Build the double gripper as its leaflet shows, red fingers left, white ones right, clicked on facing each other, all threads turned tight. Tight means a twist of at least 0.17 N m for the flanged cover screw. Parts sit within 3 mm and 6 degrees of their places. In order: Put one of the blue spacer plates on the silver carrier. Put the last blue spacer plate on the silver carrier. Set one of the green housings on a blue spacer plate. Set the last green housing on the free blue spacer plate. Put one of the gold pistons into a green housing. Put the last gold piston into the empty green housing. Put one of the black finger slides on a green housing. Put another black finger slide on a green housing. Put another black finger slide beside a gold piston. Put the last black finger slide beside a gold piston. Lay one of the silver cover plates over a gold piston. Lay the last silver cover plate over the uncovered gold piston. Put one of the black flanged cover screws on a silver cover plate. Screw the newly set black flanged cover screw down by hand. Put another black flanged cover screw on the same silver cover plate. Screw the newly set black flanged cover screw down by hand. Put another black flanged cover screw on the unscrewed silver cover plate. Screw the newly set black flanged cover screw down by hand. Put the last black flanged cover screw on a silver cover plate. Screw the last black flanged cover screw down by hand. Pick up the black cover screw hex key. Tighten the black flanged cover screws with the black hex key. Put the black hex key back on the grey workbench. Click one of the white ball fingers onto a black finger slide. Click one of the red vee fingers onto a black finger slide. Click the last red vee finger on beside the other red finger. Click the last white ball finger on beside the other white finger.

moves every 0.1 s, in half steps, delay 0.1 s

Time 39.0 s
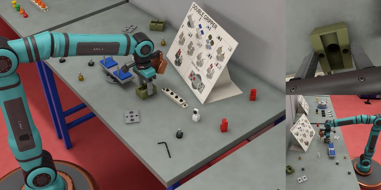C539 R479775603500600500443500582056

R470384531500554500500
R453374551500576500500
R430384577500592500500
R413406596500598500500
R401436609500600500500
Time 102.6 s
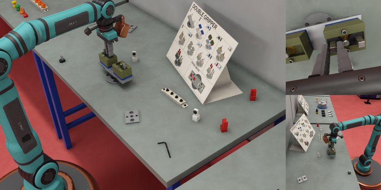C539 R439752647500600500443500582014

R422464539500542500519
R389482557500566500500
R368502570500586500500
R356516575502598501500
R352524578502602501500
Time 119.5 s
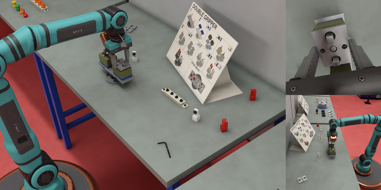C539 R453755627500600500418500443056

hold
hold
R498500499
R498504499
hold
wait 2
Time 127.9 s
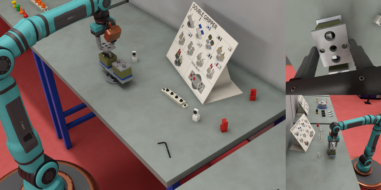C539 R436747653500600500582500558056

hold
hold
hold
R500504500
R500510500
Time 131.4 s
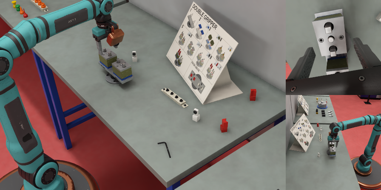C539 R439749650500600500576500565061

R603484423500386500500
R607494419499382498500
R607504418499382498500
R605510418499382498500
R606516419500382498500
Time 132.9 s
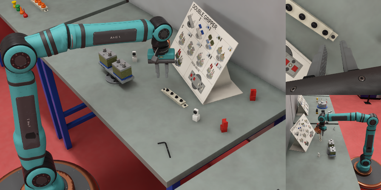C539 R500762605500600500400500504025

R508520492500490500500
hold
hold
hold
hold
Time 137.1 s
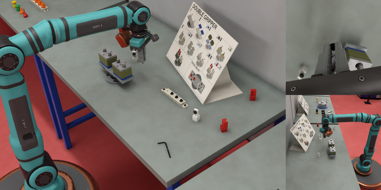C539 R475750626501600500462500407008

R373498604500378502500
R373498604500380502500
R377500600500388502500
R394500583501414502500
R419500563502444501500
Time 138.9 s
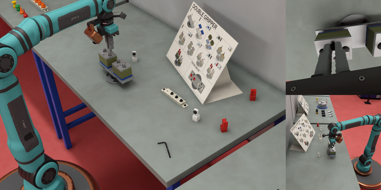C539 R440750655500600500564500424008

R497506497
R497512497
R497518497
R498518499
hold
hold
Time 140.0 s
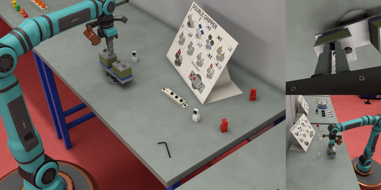C539 R440753655500600500542500409008

R499498497500644500500
R498498498500644500500
R500498498502646500500
R499498498502644499500
R499498498502644499500
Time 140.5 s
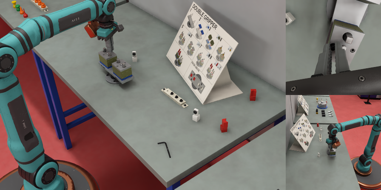C539 R440753655500600500446500416008

R500498497500644500500
R500498497500644500500
R499498497500646500500
R499498497501646498500
R498498498500644498500
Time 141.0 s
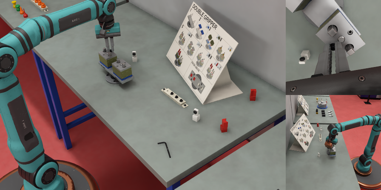C539 R440753655499600500400499501008

R500498498500644498500
R499498496500644500500
R498498497500644500500
R500498497500644500500
R500498497500644500500
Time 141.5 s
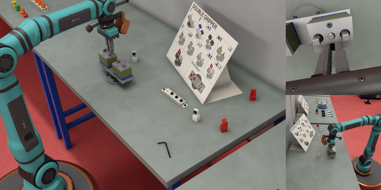C539 R440753655500600500447500585008

R499498497500644500500
R499498498500644500500
R498498498498644500500
R500498498498646500500
R499498498498646501500
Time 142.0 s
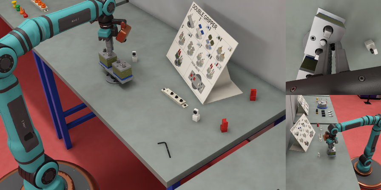C539 R440753655500600500543499590008

R499498498500644500500
R499498499500644500500
R500498497500644500500
R499498497500644500500
R498498498500644500500
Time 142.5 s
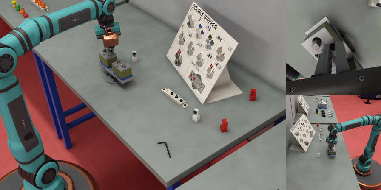C539 R440753655500600500599500512008

R498498498500616500500
R500498498500572500510
R499498498501504502506
R499496498501436502500
R499496498500386500500
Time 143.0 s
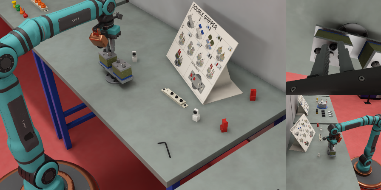C539 R440753655500600500590500457014

R499496498500360500500
R498498498500352500500
R498498498500350500500
R498498498500350500500
R499498497501350498500
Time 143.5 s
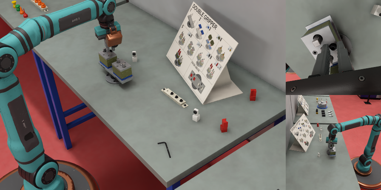C539 R440753655500600500587500549014

R500498497501350498500
R499498499501350499500
R499498498500350500500
R497498499500350500500
R498498498500350500500
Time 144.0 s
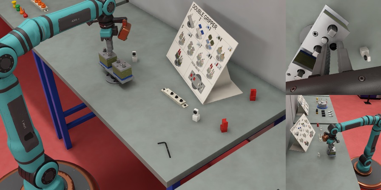C539 R440753655500600500501500600014

R498498498500350500500
R499496497500350500500
R499498497500348500500
R500498497500350500500
R499498498500350500500
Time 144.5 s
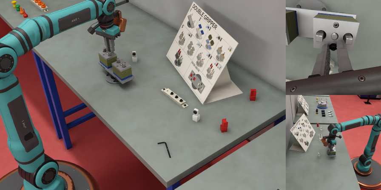C539 R440753655500600500414500550014

R499498498500350500500
R500498498500350500500
R500498498500350502500
R498496498500350502500
R498496499500350500500
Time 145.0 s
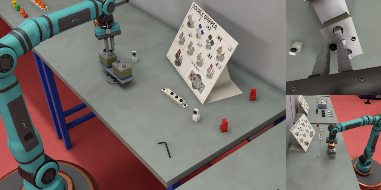C539 R440753655500600500413500451014

R498498499500350500500
R499498499500350500500
R499498498500370500500
R499498498500414500500
hold
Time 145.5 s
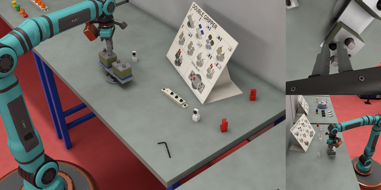C539 R440753655500600500495500400014

hold
hold
hold
R500498498500546500486
R500498498500592500500
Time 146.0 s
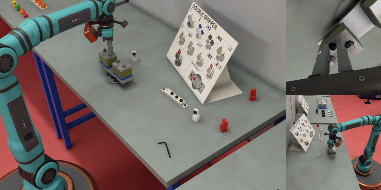C539 R440753655500600500505500400014

R500498498500632500500
R500498498500646500500
R499498498500650500500
R499498498500652500500
R500498497500652500500
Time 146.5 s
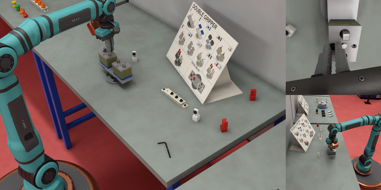C539 R440753655500600500425500433008

R500498497501650498500
R499498497501650498500
R498498498500650498500
R498498498500650500500
R499498496500650500500
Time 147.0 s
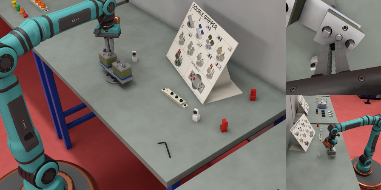C539 R440753655500600500405500532008

R498498496500650500500
R499498496500650500500
R500498497500650500500
R499498497500650500500
R499498497498650499500
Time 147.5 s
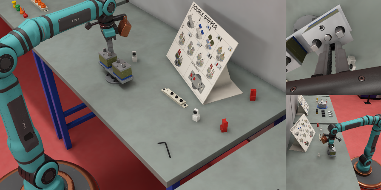C539 R440753655500600501480499598008

R498498498498650500500
R498498498500650500500
R499498498500652500500
R499498498500650500500
R499496499499650501500
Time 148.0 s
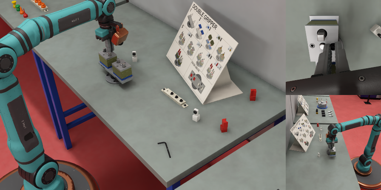C539 R440753655501600500575499566008

R500496497499650502500
R499496497500650500500
R498496498502648500500
R498496498502614500500
R500496498500564500510
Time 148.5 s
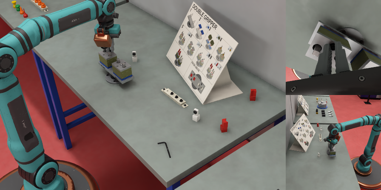C539 R440753655500600500595500469008

R499496498500490500506
R499498498500424500500
R499498498500378500500
R499498496500356500500
R498498498500350500500
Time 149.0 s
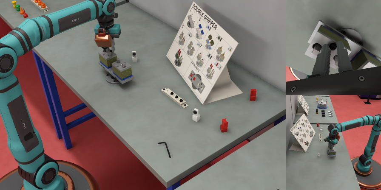C539 R440753655500600500600500493014

R498498498500350500500
R498498500500350500500
R499498497500350500500
R498498499500350500500
R499498498500350500500
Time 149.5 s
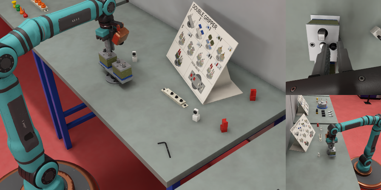C539 R440753655500600500556500583014

R499498498500350500500
R499498498500350500500
R500498498502350500500
R498496498502350500500
R499496497503350499500
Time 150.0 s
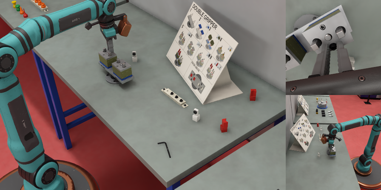C539 R440753655500600500456500590014

R499496497501350498500
R499498499500350500500
R499498498500350500500
R499498498500350500500
R500498498500350500500
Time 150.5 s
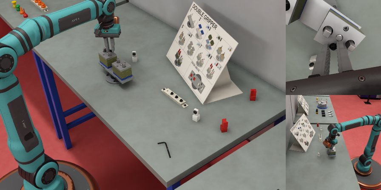C539 R440753655500600500400500507014

R498498498500350500500
R499498498500350500500
R498498499500350500500
R498498499500350500500
R499498498500350500500
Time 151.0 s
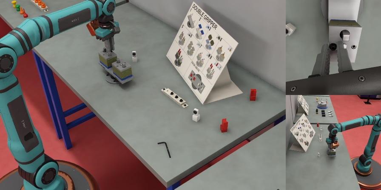C539 R440753655500600500444500417014

R499498498500378500500
R499498498500424500500
hold
hold
hold
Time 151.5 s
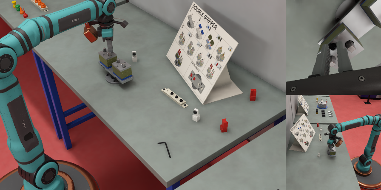C539 R440753655500600500505500400014

hold
R498498498500546500486
R498498498500592500500
R498498498500632500500
R500498498500646500500
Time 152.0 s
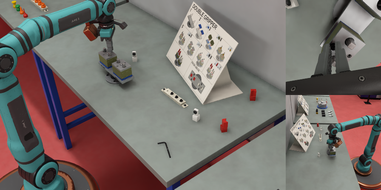C539 R440753655500600500478500403008

R499498498500650500500
R499498498500650500500
R500498497500650500500
R500498497501650498500
R499498497501650498500
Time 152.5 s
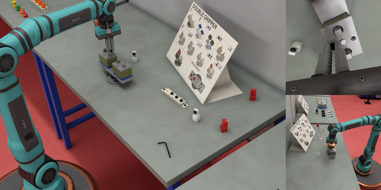C539 R440753655500600500405500470008

R498498498500650498500
R498498498500650500500
R500498498500650500500
R499498498500650500500
R499498498500650500500
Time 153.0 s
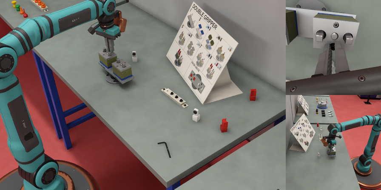C539 R440753655500600500426500567008

R500498497500650500500
R499498497500650500500
R499498497500650500500
R498498498498650500500
R500498498498650500500
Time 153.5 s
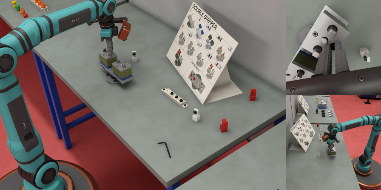C539 R440753655500600501521499598008

R499498498498650501500
R499498498500650500500
R499498499500652500500
R500498497500652500500
R499498497500650500500
